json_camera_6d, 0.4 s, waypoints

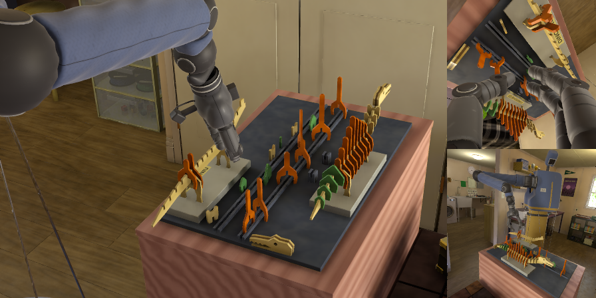R 13 -6 1423, 24 63 74, -33 -67 67, 20, tips 0 -22 177, 15 20 178, -15 20 178. Base. Camera 927, -5 -85 -53
{"arm": {"position": [0.013, -0.006, 1.423], "rotation": [-0.914, 0.403, -0.043, -0.326, -0.668, 0.669], "gripper": 0.020, "thumb": [0.000, -0.022, 0.177], "index": [0.015, 0.020, 0.178], "middle": [-0.015, 0.020, 0.178]}, "base": [0.000, 0.000, 0.000]}

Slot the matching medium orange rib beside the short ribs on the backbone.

{"arm": {"position": [0.073, 0.025, 1.410], "rotation": [-0.923, 0.367, 0.116, -0.200, -0.714, 0.671], "gripper": 0.020, "thumb": [0.000, -0.022, 0.177], "index": [0.015, 0.020, 0.178], "middle": [-0.015, 0.020, 0.178]}, "base": [0.000, 0.000, 0.000]}
